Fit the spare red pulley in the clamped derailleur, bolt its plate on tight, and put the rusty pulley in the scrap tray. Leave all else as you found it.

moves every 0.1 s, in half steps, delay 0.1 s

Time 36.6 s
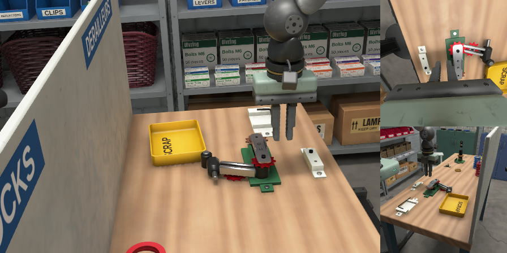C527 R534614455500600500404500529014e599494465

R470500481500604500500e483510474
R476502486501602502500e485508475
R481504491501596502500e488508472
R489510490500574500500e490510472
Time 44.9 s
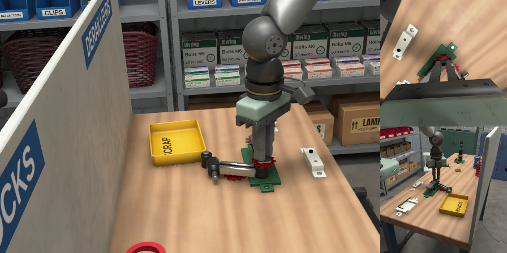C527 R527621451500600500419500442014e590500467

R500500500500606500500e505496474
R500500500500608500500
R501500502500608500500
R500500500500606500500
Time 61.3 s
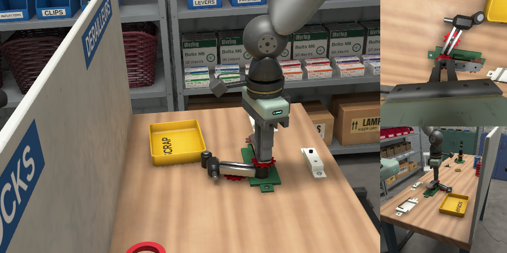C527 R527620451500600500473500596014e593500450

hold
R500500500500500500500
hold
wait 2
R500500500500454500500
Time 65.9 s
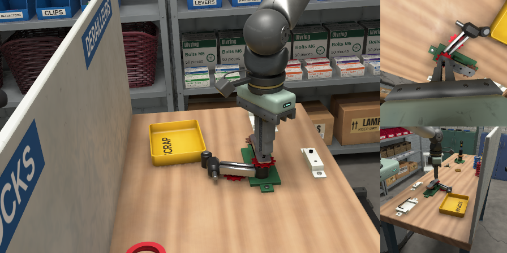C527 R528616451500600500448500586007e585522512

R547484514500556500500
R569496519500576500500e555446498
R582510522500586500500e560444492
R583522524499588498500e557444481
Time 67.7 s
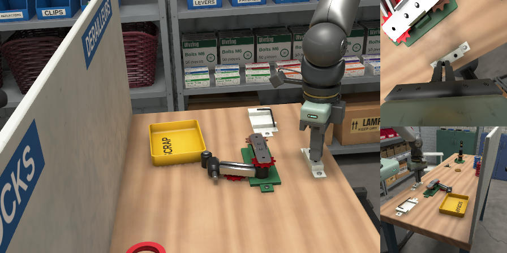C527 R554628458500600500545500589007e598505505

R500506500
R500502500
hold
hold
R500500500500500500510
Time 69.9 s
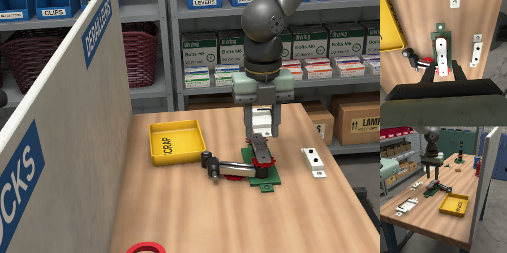C527 R527616461500600500600500504040e592505496

R500502500
R500500500
hold
hold
R500512500
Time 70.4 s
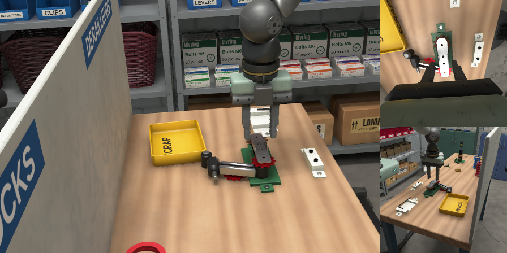C527 R527616461500600500600500504040e592505496

R500524500
R500528500
R500524500
R500514500
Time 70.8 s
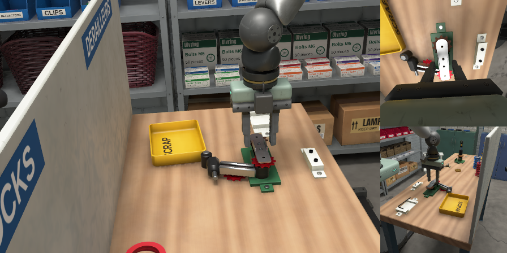C527 R527621461500600500600500504040e589508496

hold
hold
R500500500500500500476
hold
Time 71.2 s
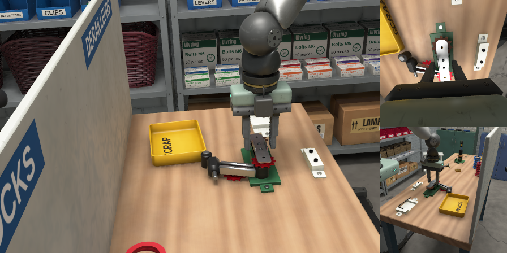C527 R527622461500600500600500504025e589508496

hold
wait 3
R500490500
R501480498
R508474492
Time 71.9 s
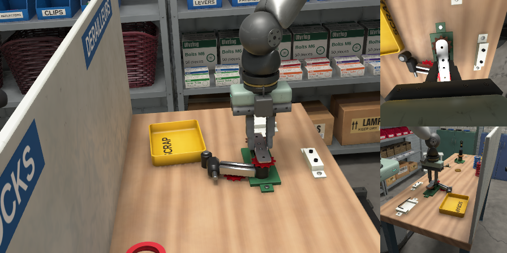C527 R527620461500600500600500504025e590507496

R518474483
R536482466
R553494449
R561502440
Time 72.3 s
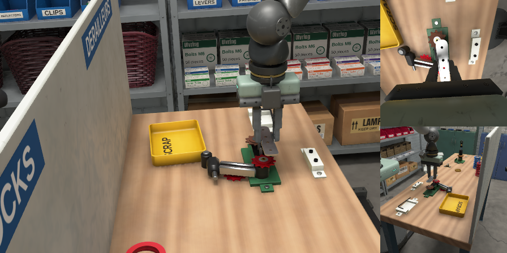C527 R533616455500600500600500504025e595502492

R559510441
R546526455
R530540471e480510489
R515540488e475516498
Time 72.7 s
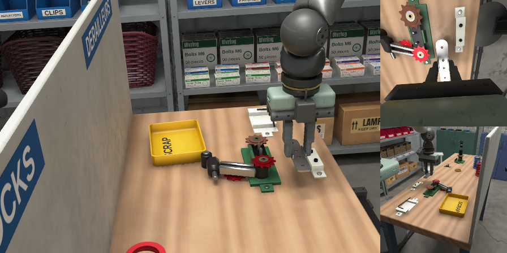C527 R544620444500600500600500504025e594500486

R503532497
R500524500
R498518501
R500516500
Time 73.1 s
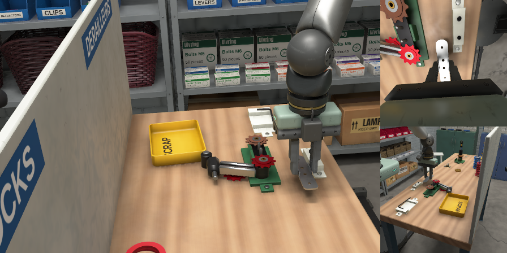C527 R545627443500600500600500504025e590503486

R500518500
R500518500
R500516500
R500516500
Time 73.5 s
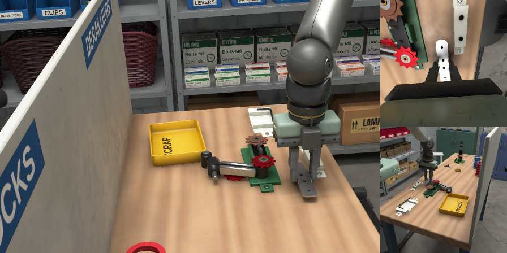C527 R545631443500600500600500504025e588505485

R500514500500500500513
R500508500
hold
hold
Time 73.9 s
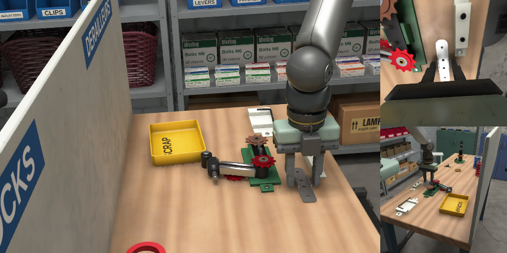C527 R545633443500600500600500504038e586506485

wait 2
R500488500
R500474500
R498458501
R497444505500500500509
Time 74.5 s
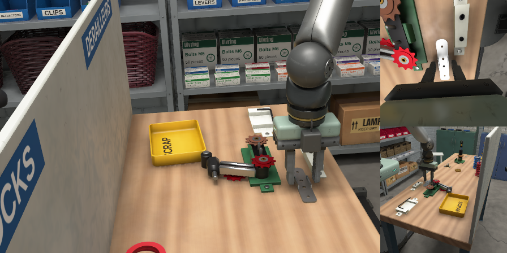C527 R545629443500600500600500504038e590503486

R490438515
R479442530500500500515
R467462548
R459480563500500500507
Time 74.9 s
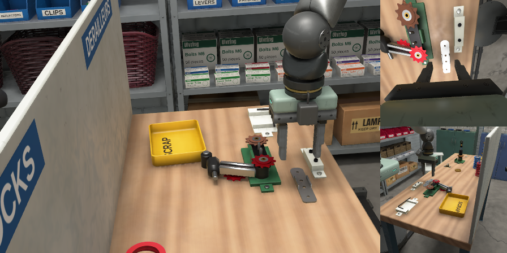C527 R541616448500600500600500504053e598499489

R453492572
R452498575e491522544
R456504568
R462510558
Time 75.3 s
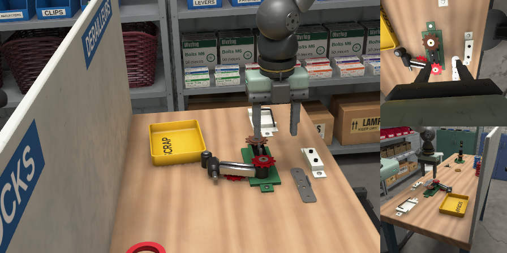C527 R531615464500600500600500504060e596503498

R473514538
R485516523
R494510510
R497504503
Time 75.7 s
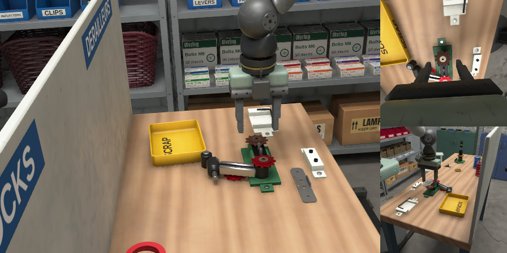C527 R526618472500600500600500504060e594506501

hold
hold
hold
R500508500
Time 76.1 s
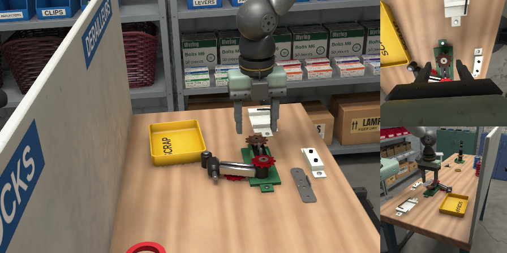C527 R526618472500600500600500504060e594506501

R500516500
R500520500
R502520501
R502520501
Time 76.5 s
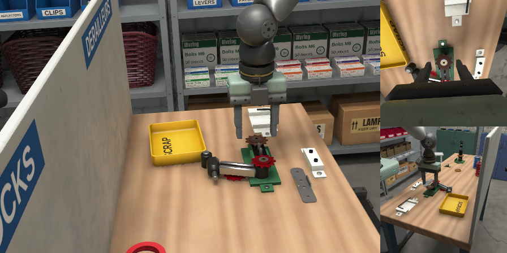C527 R526622472500600500600500504060e592508501

R500516500
R498508499
hold
R500500500
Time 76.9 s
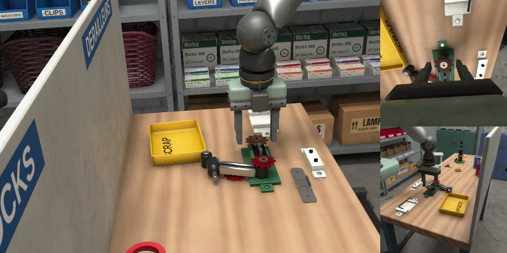C527 R526624472500600500600500504060e590509501

R500502500500500500481
hold
R500500500
hold
hold
R500500500500500500494
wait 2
R500490500
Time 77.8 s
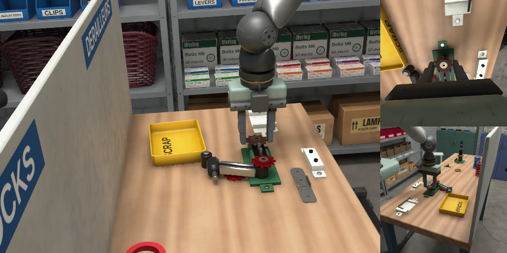C527 R526624472500600500600500504045e590509501

R501480502
R493470504
R481464505
R460470513
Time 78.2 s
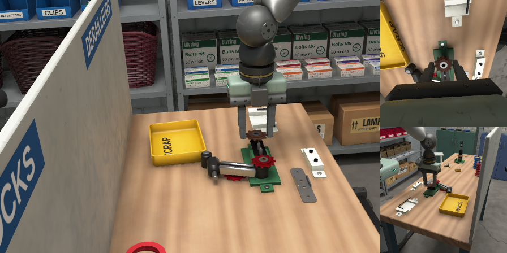C527 R525619472500600500600500504045e592507501

R440484522
R418494528
R409498530
R405502533e446562508
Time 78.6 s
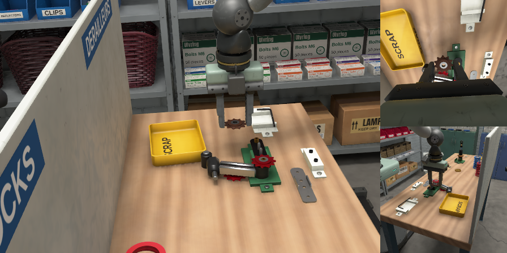C527 R510615477500600500600500504045e584516503

R405504533e445566504
R413514529
R424526524
R445528519
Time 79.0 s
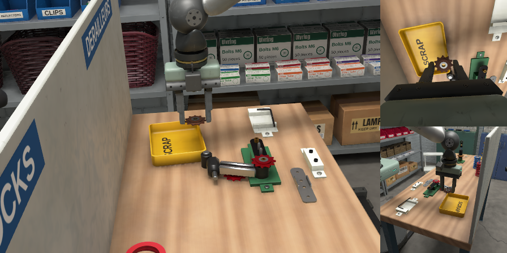C527 R490618484501600500600499504045e572531502

R468524511
R485514506
hold
R500500500
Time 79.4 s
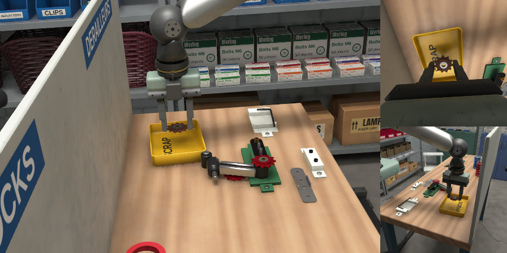C527 R484622487500600500600500504045e569536501

hold
hold
R498514507
R493528514
R495538512
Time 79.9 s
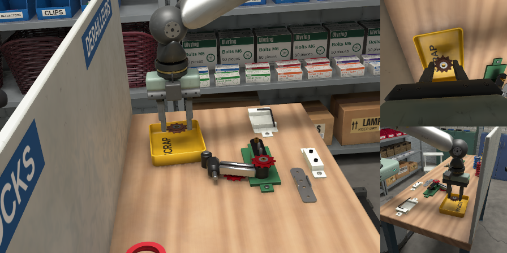C527 R484624488500600500600500504045e568538502

R499536504
R501530502
R500520500500500500510
R500510500
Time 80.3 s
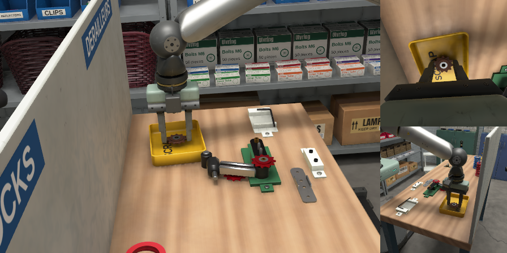C527 R483631489500600500600500504047e567541502

hold
R500500500
hold
hold
R500484500
